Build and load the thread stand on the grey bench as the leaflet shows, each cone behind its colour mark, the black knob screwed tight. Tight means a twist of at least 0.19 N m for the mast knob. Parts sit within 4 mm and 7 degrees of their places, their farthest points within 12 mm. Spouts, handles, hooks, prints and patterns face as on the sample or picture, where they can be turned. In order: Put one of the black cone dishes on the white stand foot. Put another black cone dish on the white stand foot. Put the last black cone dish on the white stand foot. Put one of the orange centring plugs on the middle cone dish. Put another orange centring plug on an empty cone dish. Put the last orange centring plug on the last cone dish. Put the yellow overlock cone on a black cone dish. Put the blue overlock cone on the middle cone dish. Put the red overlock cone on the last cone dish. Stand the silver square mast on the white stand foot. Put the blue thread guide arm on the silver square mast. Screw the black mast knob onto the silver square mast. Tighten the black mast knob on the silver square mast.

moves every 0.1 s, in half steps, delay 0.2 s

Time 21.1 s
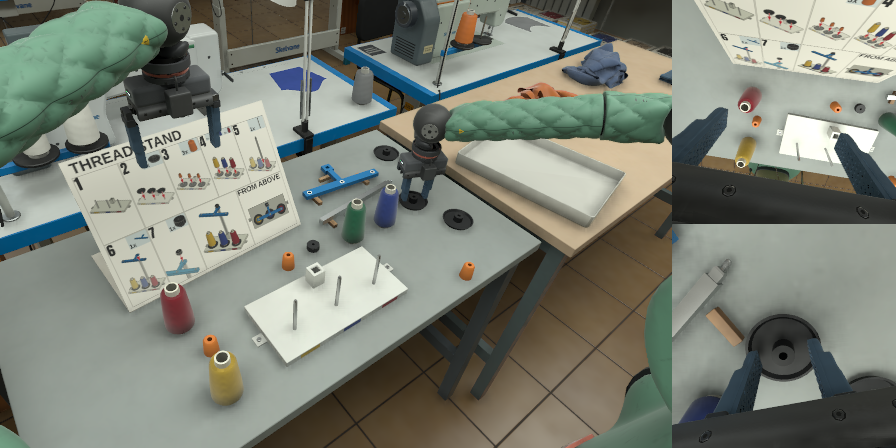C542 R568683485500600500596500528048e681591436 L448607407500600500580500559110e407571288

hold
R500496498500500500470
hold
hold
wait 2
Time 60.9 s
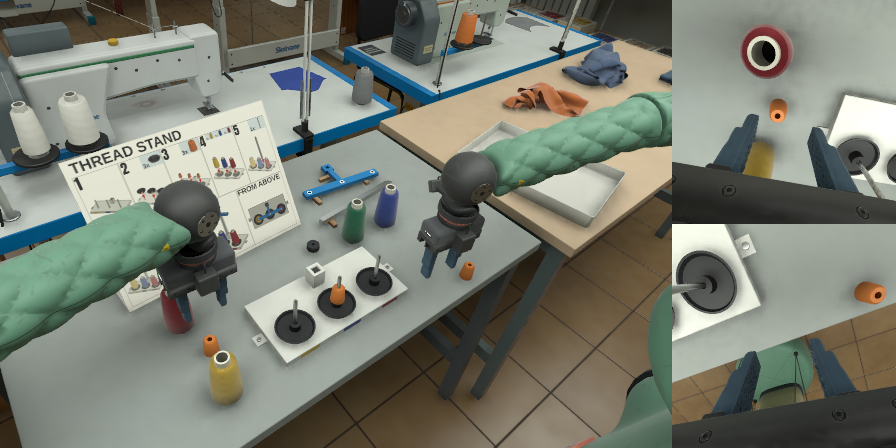C542 R567662404500600500587501550052e689583431 L460663371500600500580500559052e396596262

R572520557500490498500 L500516494
R555526542502492500500
R538526529502494500500
R519520515
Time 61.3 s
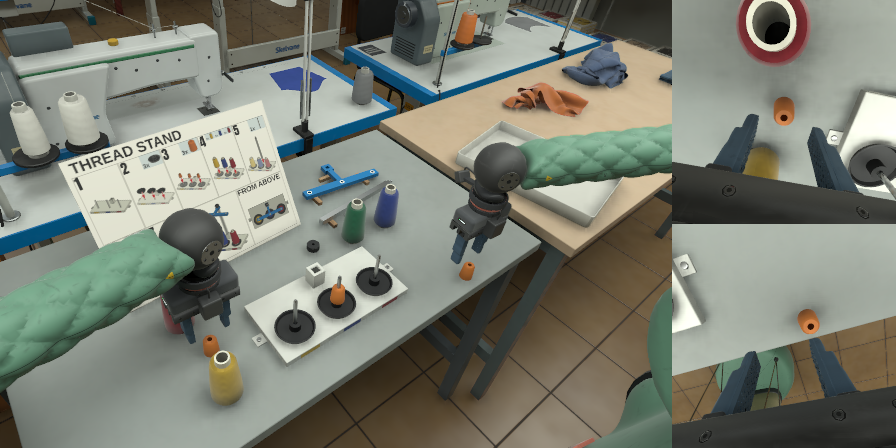C542 R585666417500600499582501557052e710595419 L460671368500600500580500559052e395600261

R506514504
hold
hold
hold
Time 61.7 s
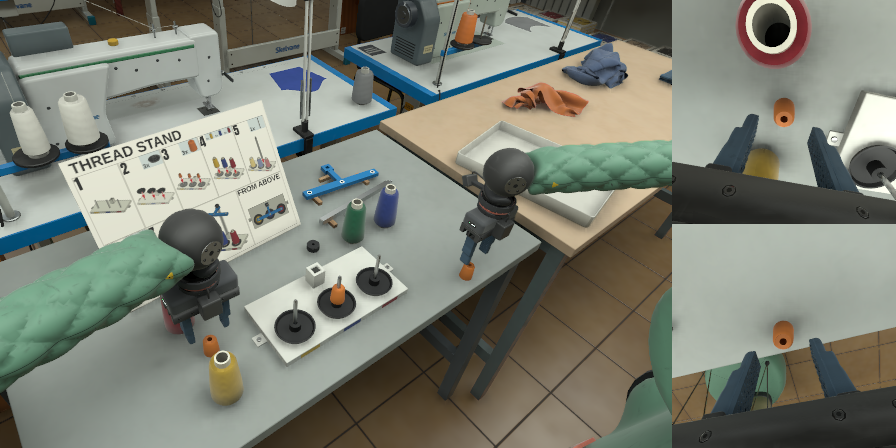C542 R590671422499600500581501559052e715599415 L460671368500600500580500559052e395600261

R500496498
hold
R498496498 L500496496
hold
L500496496
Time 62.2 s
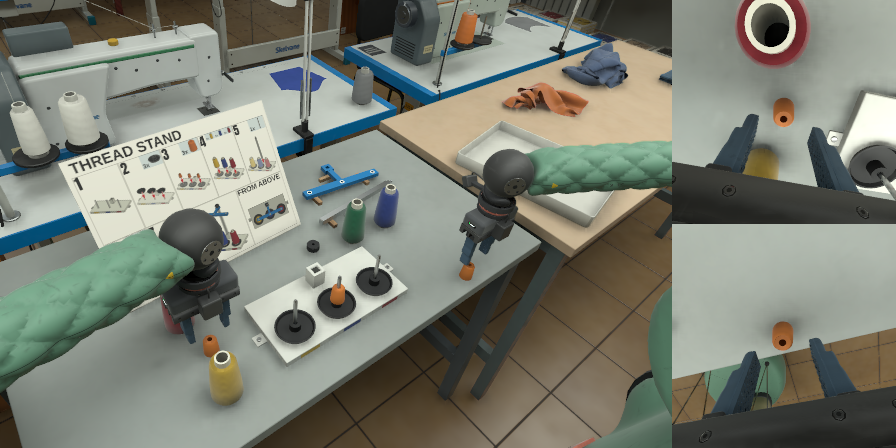C542 R590671422500600500581500559052e715599415 L460671368500600500580500559052e395600261

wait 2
L502508498
L502522498
L500538496
L500544498
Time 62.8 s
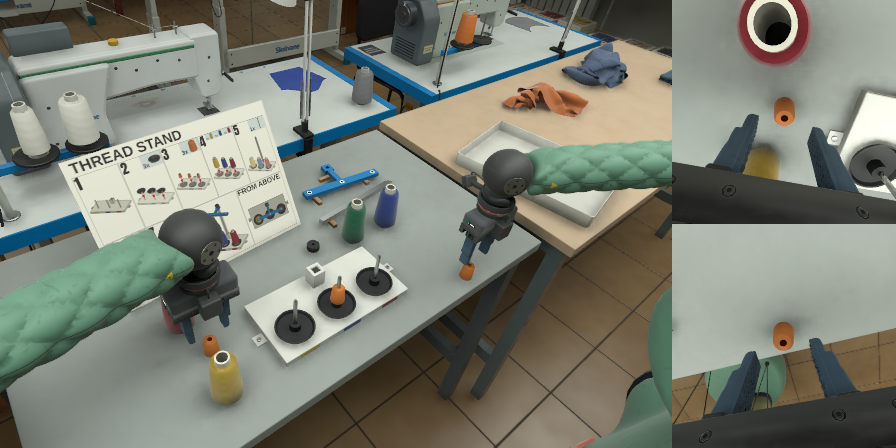C542 R590671422500600500581500559052e715599415 L460671367500600500580500559052e395601261

L500540498e501520512
L500534498e501514512
L500522498
L500514498
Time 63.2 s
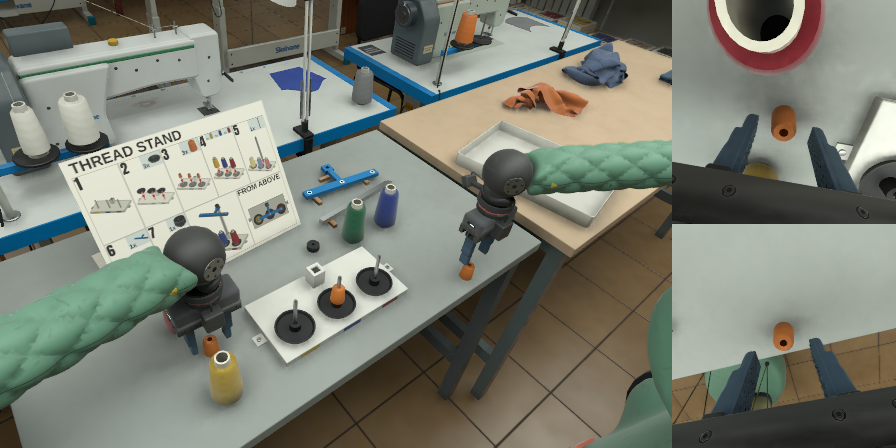C542 R590671422500600500581500559052e715599415 L461680367500600499580500559052e395605262

L500508496
hold
hold
hold
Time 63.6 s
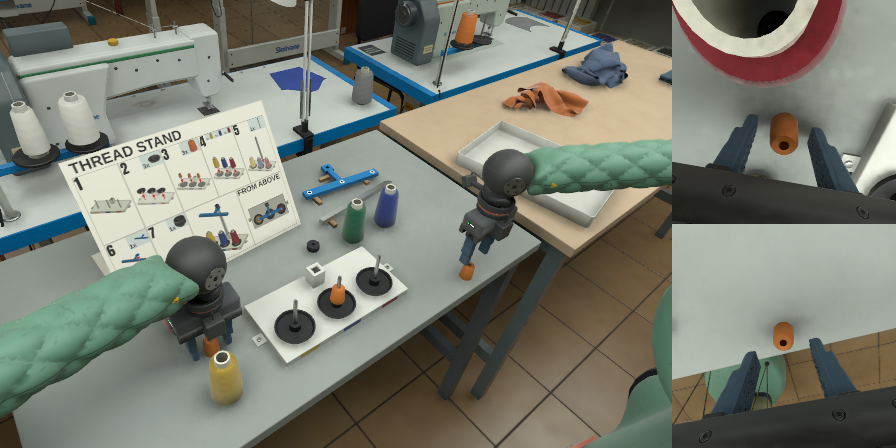C542 R590671422500600500581500559052e715598415 L461684367500600500580500559052e395606262

L500498498502500500471
hold
hold
hold
L502490498
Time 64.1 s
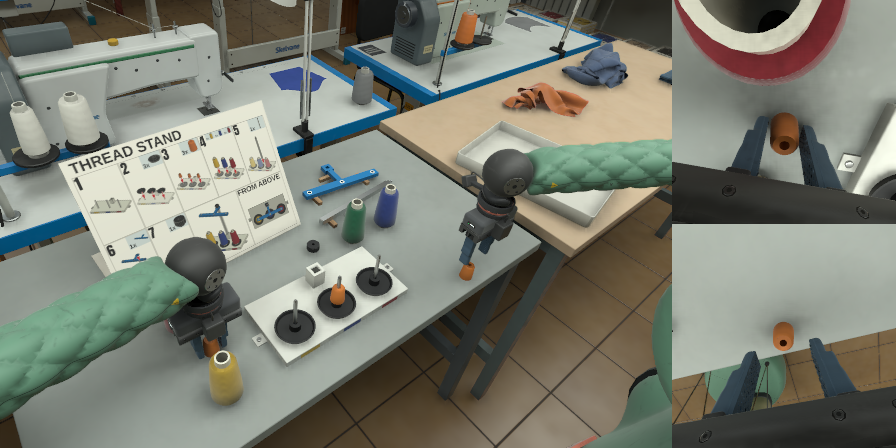C542 R590671422500600500581500559052e715598415 L461684367500600500580500559027e395606261

L504478500500500500496
L512458503
L529438506
L547426510
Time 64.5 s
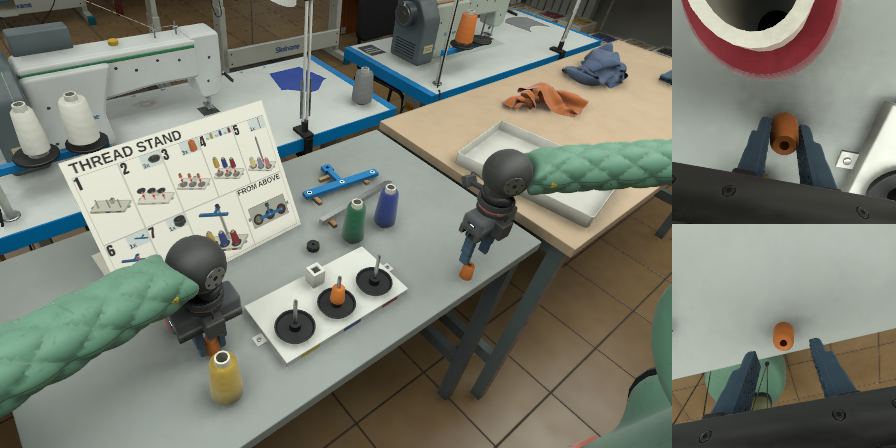C542 R590671422500600500581500559052e715598415 L461682367500600500580500559026e395605262

L563424517e512464557
L574430521e517462569
L578432524e520464573
L582438524e524468578
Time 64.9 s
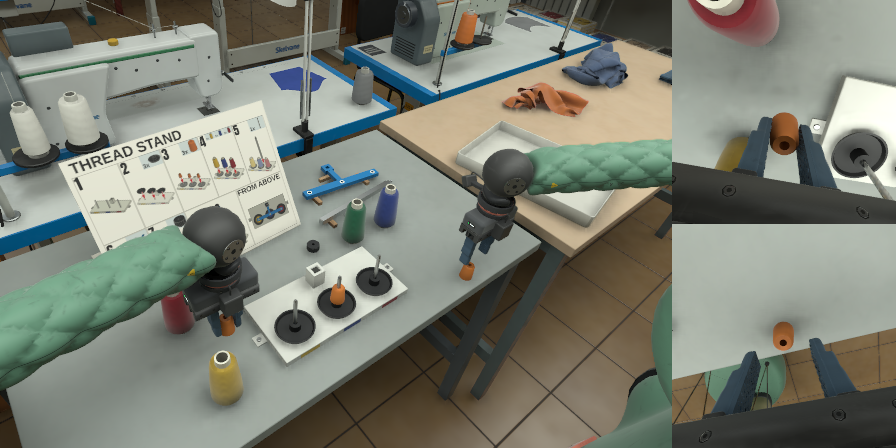C542 R590671422500600500581500559052e715598415 L470669370500600500581500559026e397599269

L582446524
L576462520
L563480517
L545496511
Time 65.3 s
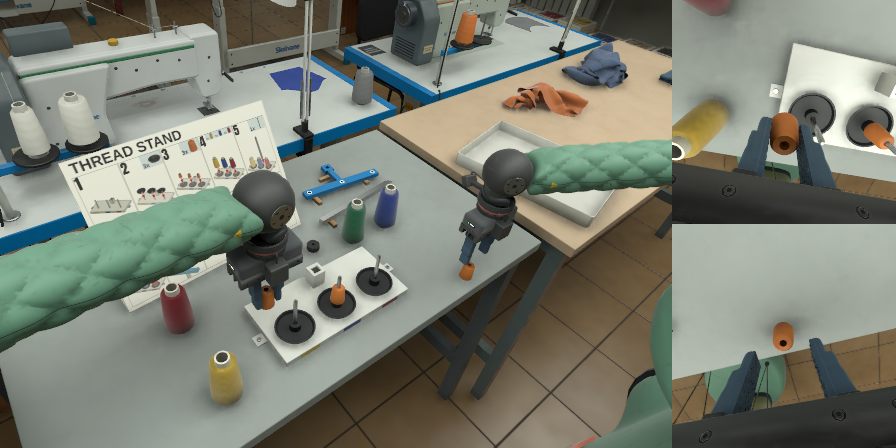C542 R590671422500600500581500559052e715599415 L487656375500600500580500559026e401591284

L522508504
L508510499
hold
hold
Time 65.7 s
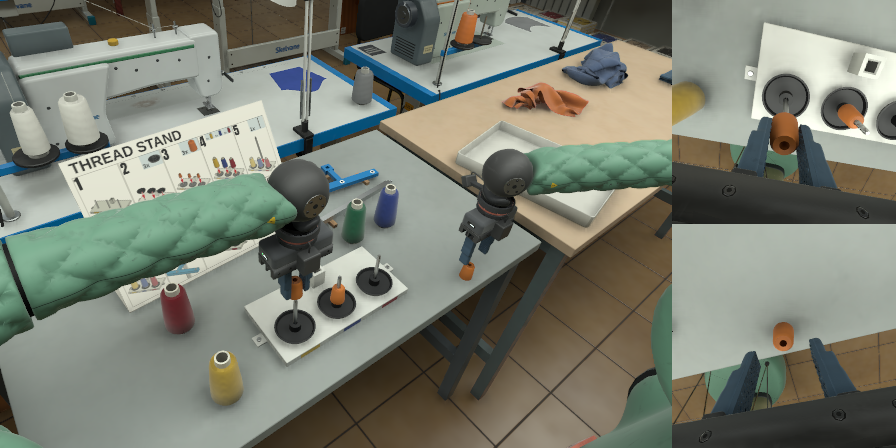C542 R590671422500600500581500559052e715598415 L497655378500600500580500559026e405590293

L500498498
hold
hold
R500508496 L500506498
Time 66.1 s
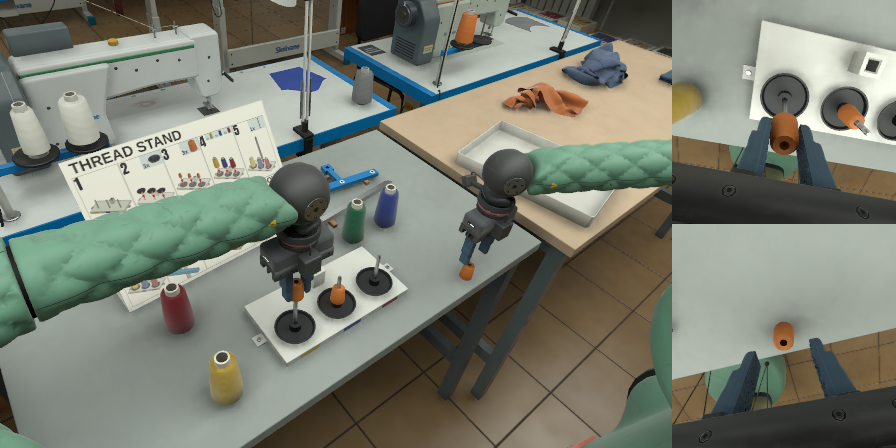C542 R590671422500600500581500559052e715598415 L498656378500600500580500559026e405591293

R500520496 L500514498
R500534498 L500514498
R500544498 L500510498e505504510
R500542496e483512513 L500508498
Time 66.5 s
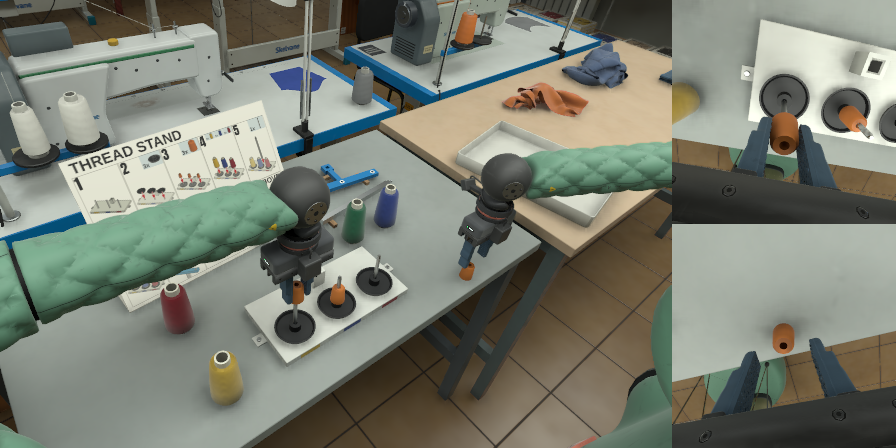C542 R590674422500600500581500559052e715599416 L498658379500600500580500559026e405592294

R500534498e485512511 L500508498
R500522498e489508509 L500518496
R500512498e490508507 L500534496
R500504498 L500544498
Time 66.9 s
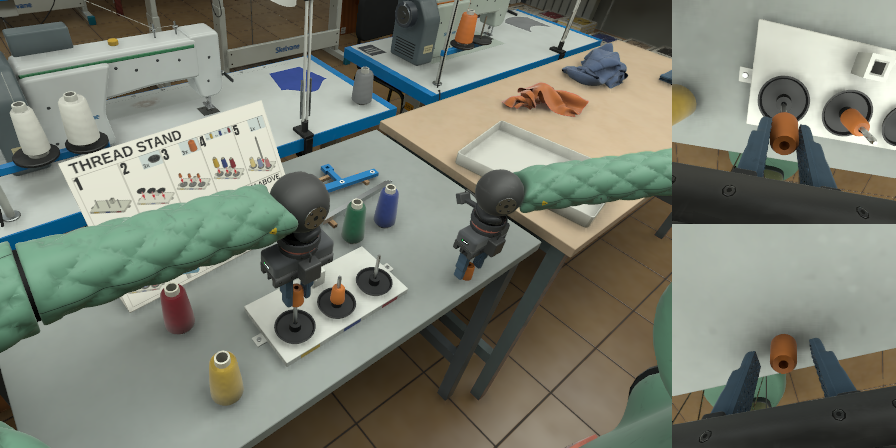C542 R590683422500600500581500559052e713601417 L498660379500600500580500559026e405592294

R500500498 L500552498
L500546498
L500536496
L500526496
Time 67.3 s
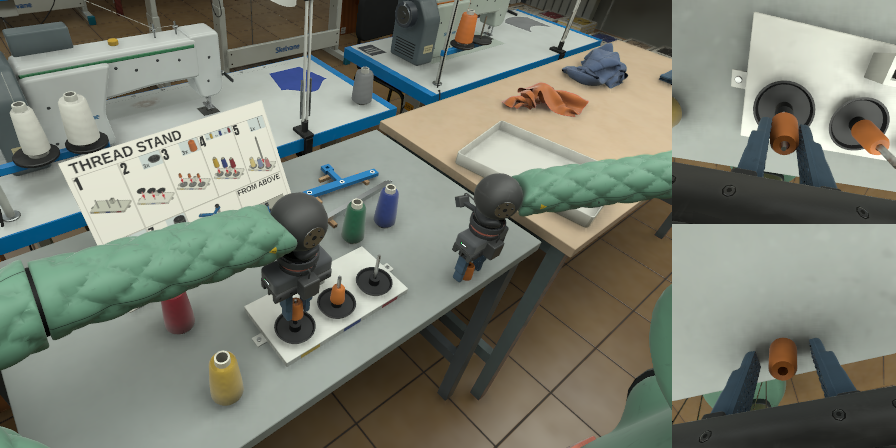C542 R590685422500600500581500559052e713602417 L498671379500600500581500559026e405598295

L500514498
L500506498
L500500498
hold
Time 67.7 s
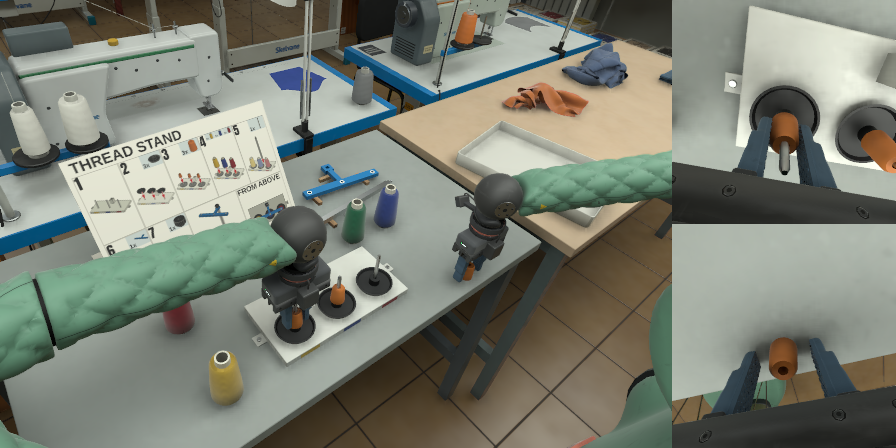C542 R590684422500600500581500559052e713602417 L498676379500600500580500559026e405602295

hold
R500496498500500498471 L500498498500500500540
L500498498500500500540
L500498498500500500540
L500498496500500500525
hold
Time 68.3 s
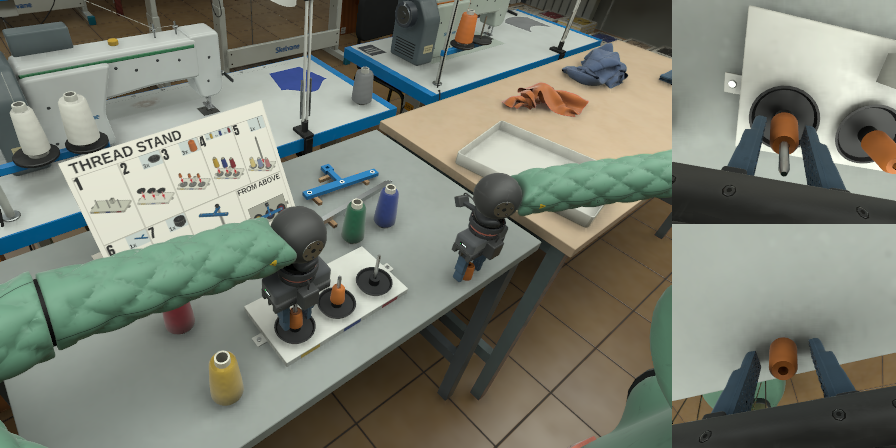C542 R590684422500600500581500559041e713602417 L498676379500600500581500559048e405602295

hold
R498490496 L500490498
R496478496 L500480498
R483460493 L498458496e500476498
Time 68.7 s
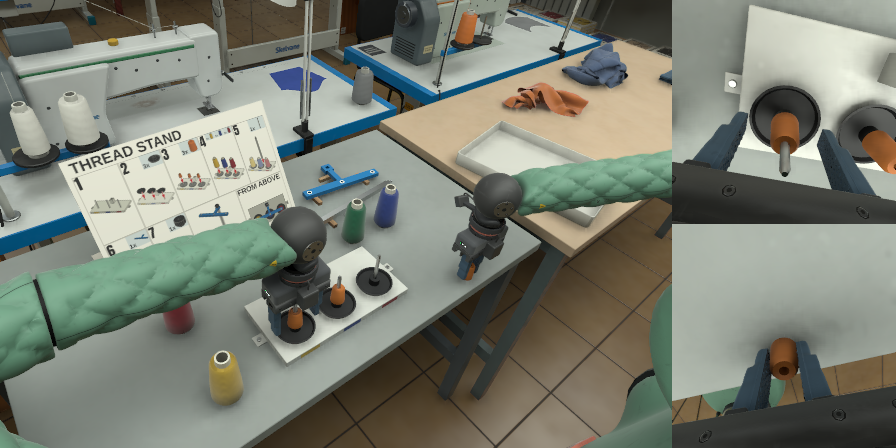C542 R590684422500600500581500559026e713602417 L498676378500600500581500559073e405602295

R463442489 L495432492
R439432483 L489414485
R422432478 L480408471
R414438476e406446553 L467414458
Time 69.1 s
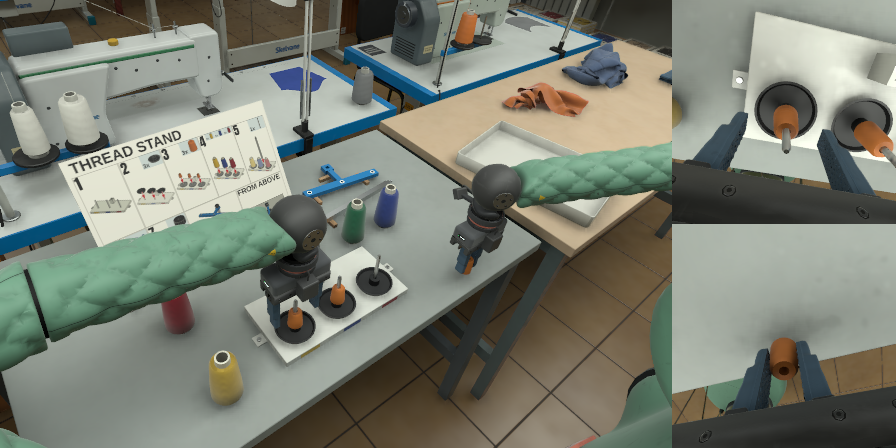C542 R586677421500600500581500559026e710599420 L497668378500600500580500559073e405597294

R408442475500498502500e398444552 L456426443e480468425
R408448475e397450546 L447450432e477480413
R408452473e393456542 L440468424e477496403
R406456473e389458539 L438486422e478510395
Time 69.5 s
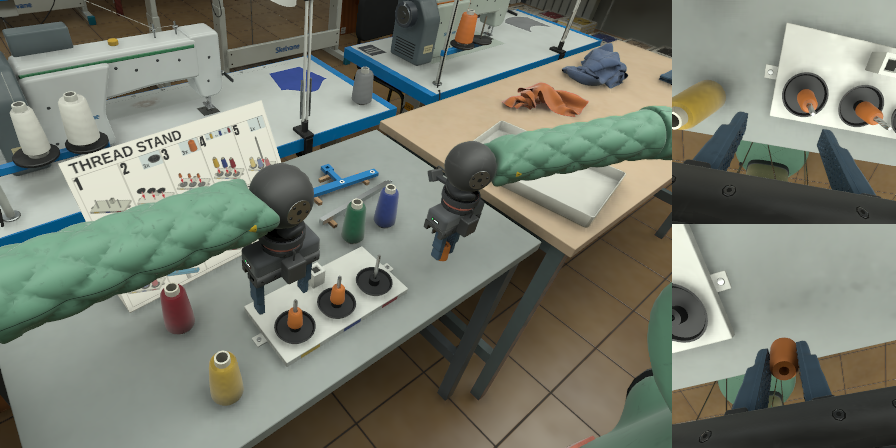C542 R568664417500600500580500559026e692588430 L490651370500600500580500559073e401588281

R406462475e388462533 L438498424e480518395
R414472478e398470526 L447508432e487520413
R430488479e413482521 L462520449
R453502486 L477524468
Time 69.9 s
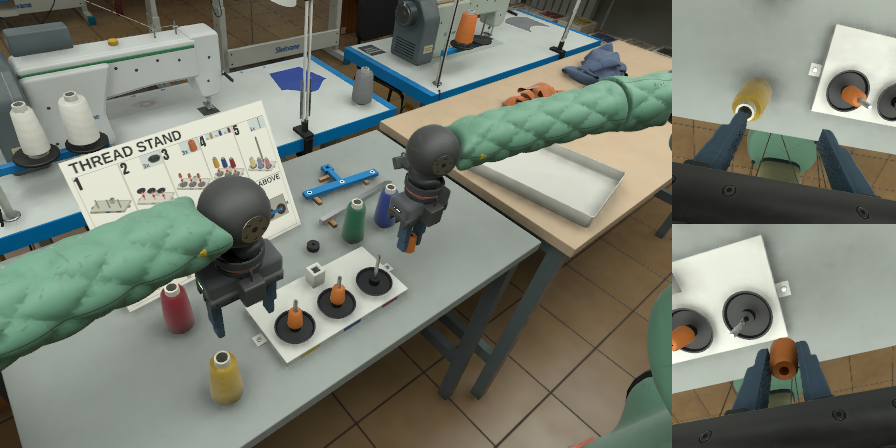C542 R548655412500600500580500560026e670579438 L477647355500600500581500559073e396589258

R475512492 L489522483
R492510499 L500512494
hold
L502498500
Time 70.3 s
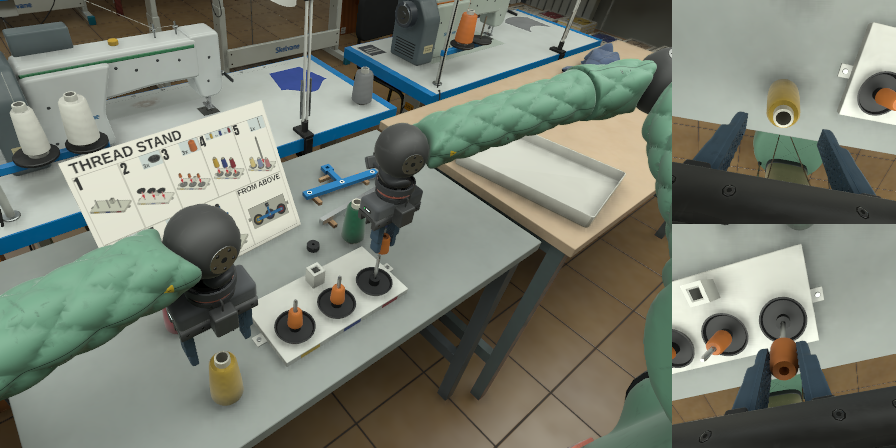C542 R537655409500600500580500560026e657576441 L471652347500600500581500559073e395592247

hold
R502498498
hold
L502498500
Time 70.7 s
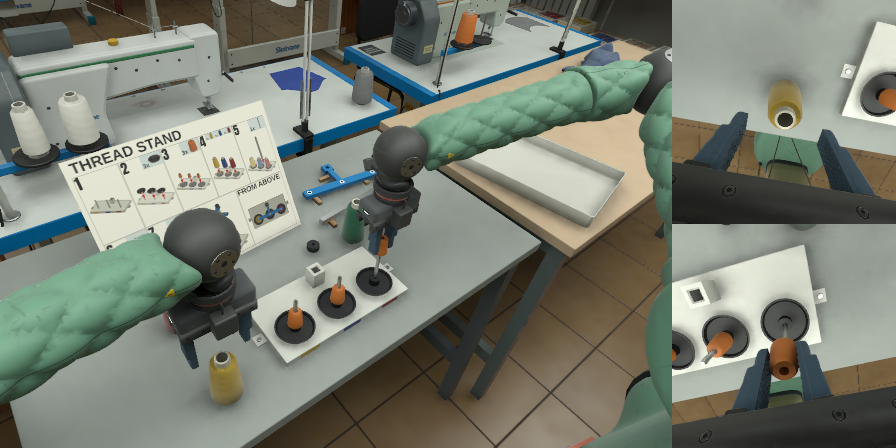C542 R537656409500600500580500560026e656577441 L471652347500600500580500559073e395593247

R504500500 L504498500
L504498500
L502498500
hold
hold
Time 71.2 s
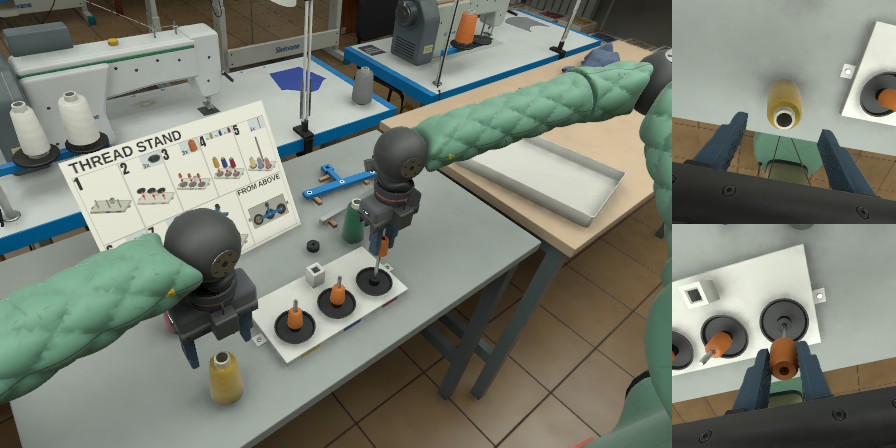C542 R537657409500600500580500560026e657577441 L471653347500600500580500559073e395593248

R502504498 L502510498
R502510500 L502524498
R502512500 L502540498
R500508498 L502548500
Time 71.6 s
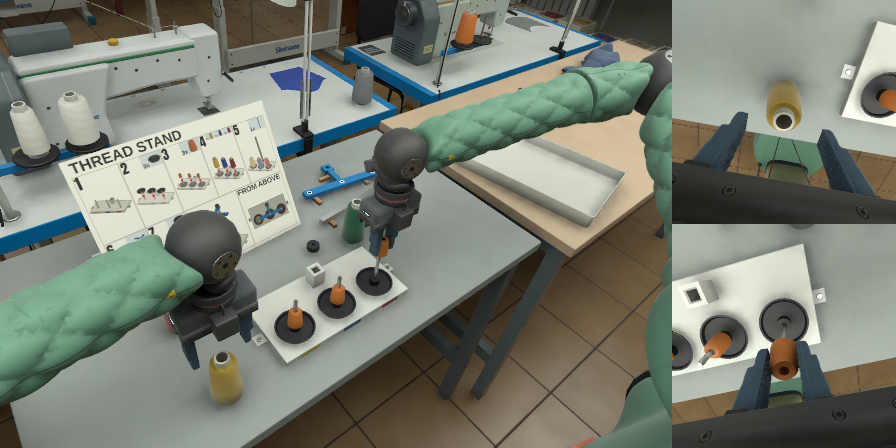C542 R537657409500600500580500560026e657577441 L471654347500600500581500559073e394593248

R502508498 L502546498
R502510498 L500536498e498514506
R502520498 L502526498
R502534498e484514507 L502514500
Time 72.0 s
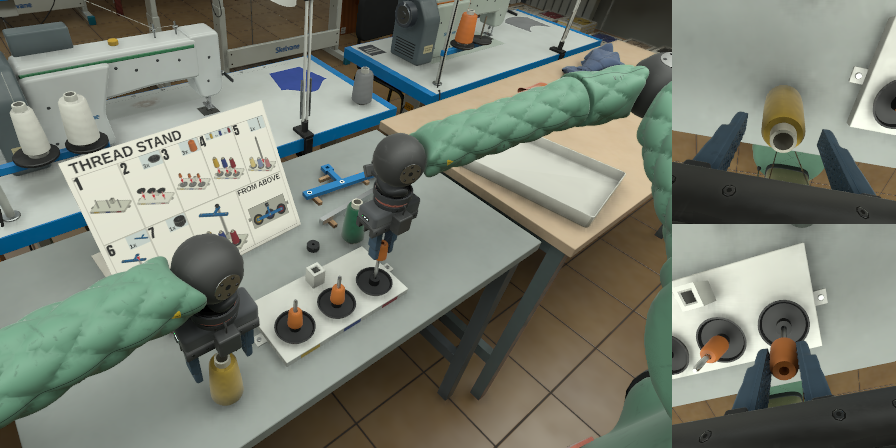C542 R537660409500600500580500560026e656578442 L471664347500600500580500559073e394598249

R502546498e481516507 L502506498
R502552498
R502546498
R502534498
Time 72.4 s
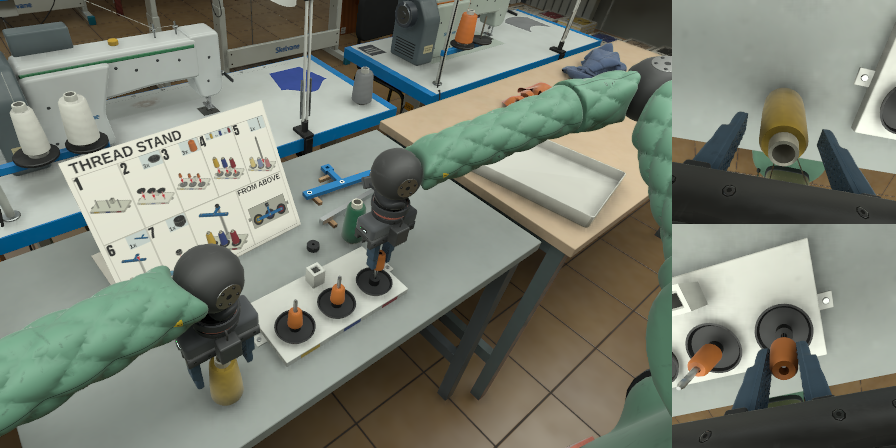C542 R537668409500600500580500560026e655581443 L471668347500600500580500559073e394599249

R502522498 L502498500
R502514498
hold
hold
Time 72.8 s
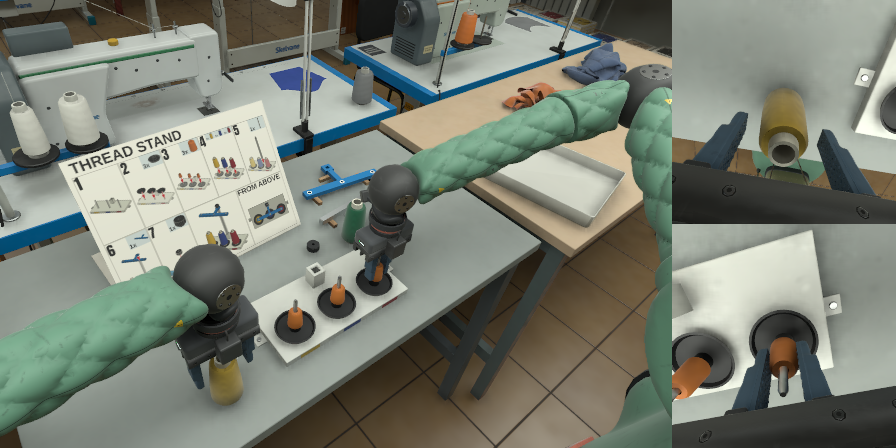C542 R537675409500600500580500560026e654585444 L471668347500600500581500559073e394599249

hold
R502498498500500500540 L500496498500502500469
R502498498500500500540
R502498498500500500540
R500498500500500500525
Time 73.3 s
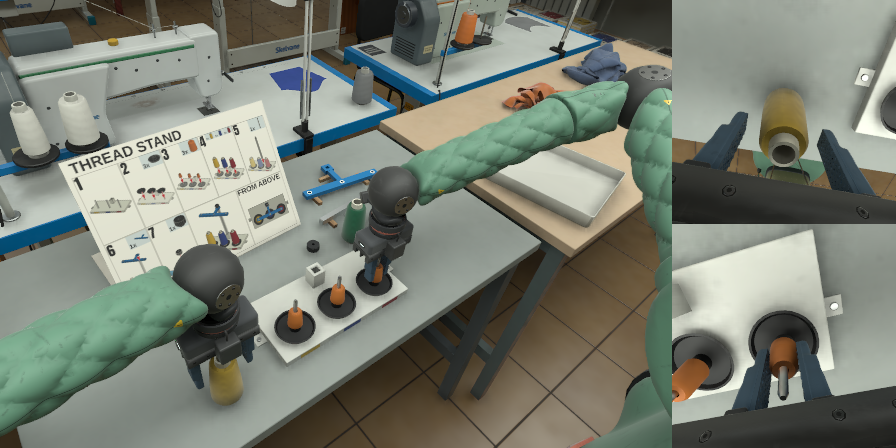C542 R537676409500600500580500560037e653585444 L471668347500600500581500559073e394599249

hold
hold
R502498498
hold
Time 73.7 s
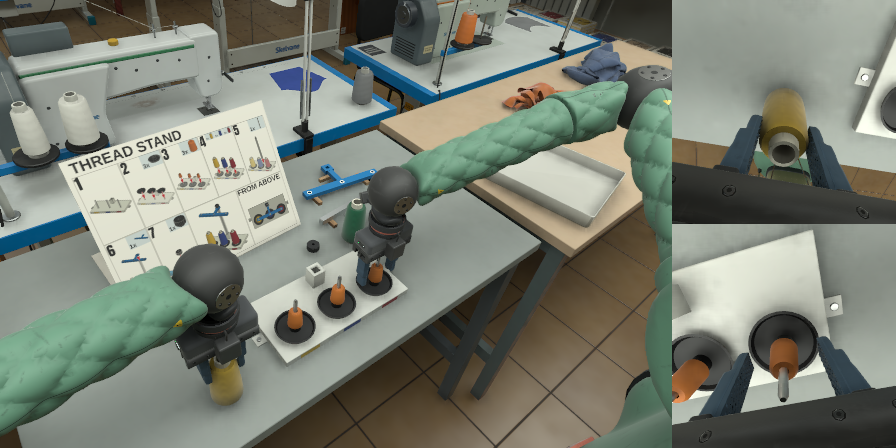C542 R537676409500600500580500560073e653585444 L471667347500600500581500559045e394599249

R502490498 L502492500
R502478500 L504478502
R502458502 L511458511
R503434508e510472493 L524436524
R505416520e513466489 L537424541
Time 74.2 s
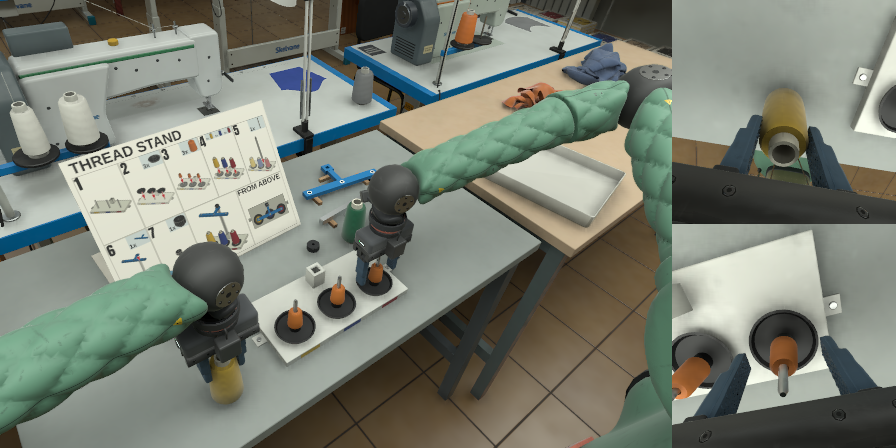C542 R537674409500600500580500560073e654585444 L471666348500600500581500559045e394598249

R509410537e523470488 L546422555
R512416555e529480488 L553428564
R514430573e531488490 L557434568
R516450583e525498492 L557442568
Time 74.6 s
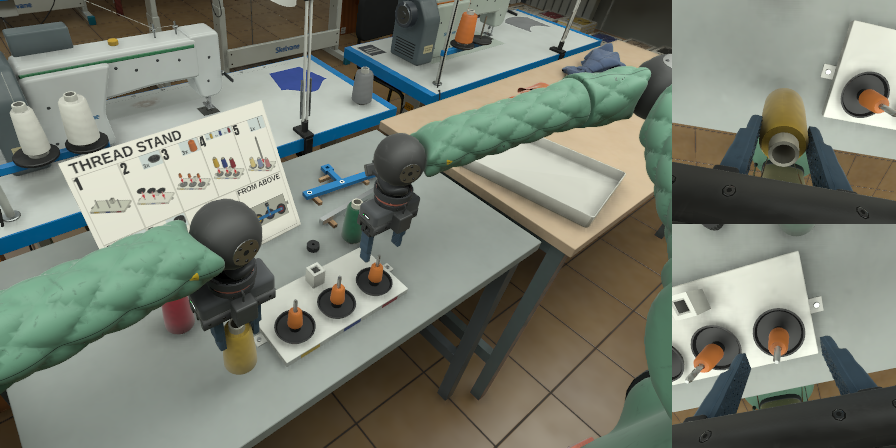C542 R538659414500600500580500560073e659578441 L478652355500600500581500559045e396591260

R517464591e522504494 L557446568
R519478597e518510497 L555460562
R518490599e510512499 L546478553
R517496595 L531496536
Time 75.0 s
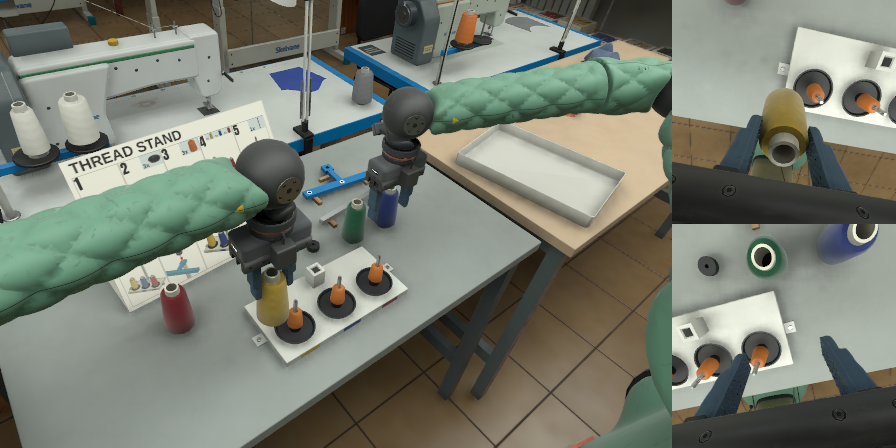C542 R541648431500600499580501560073e667577439 L490640370500600499581500559045e402583281

R515502591 L515510517
R512510575 L504510504
R511518559
R509522539 L500498496
